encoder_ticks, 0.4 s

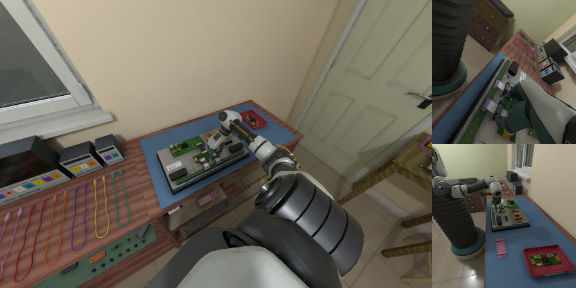R joints 14 49 83 84 -91 -77, 406 -429 94, 1 0 -100, 26 97 0, 13, tips 15 27 124, 15 67 125, 7 43 74, -10 40 66, -21 39 60. Torso joints 410. Base. Head -46 46. Camera 47 -60 714, 48 -50 -72, -72 -70 0
2212,2603,2988,3002,1009,1169,13,15,27,124,15,67,125,7,43,74,-10,40,66,-21,39,60,410,0,0,2048,1528,2569

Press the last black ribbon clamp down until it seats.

2214,2595,2972,2998,1008,1157,17,15,24,124,14,70,125,7,43,74,-10,40,66,-21,39,60,409,0,0,2048,1529,2569
